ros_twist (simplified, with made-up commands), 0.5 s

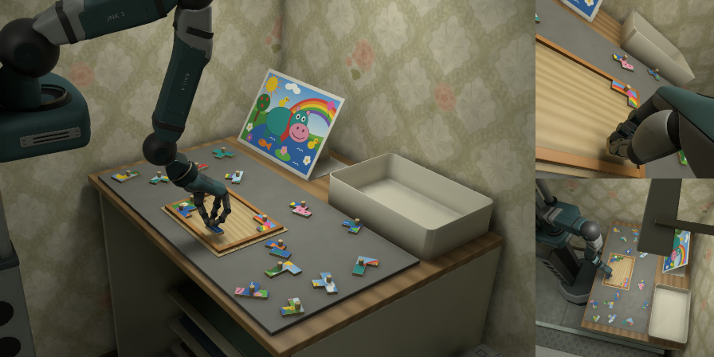R 407 -67 64, 0 2 -100, 96 -27 0, 1, tips 16 39 125, 22 52 126, 4 58 126. Camera -152 -1271 850, 46 77 -45, 86 -50 2

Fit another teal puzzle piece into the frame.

twist: {linear: {x: 0.000, y: -0.002, z: -0.015}, angular: {x: 0.04, y: -0.05, z: -0.09}}
gripper: {position: 0.000}
thumb: {thumb_x: -0.002, thumb_y: -0.003, thumb_z: 0.002}
index: {index_x: 0.000, index_y: 0.000, index_z: 0.000}
middle: {middle_x: 0.000, middle_y: 0.000, middle_z: 0.000}
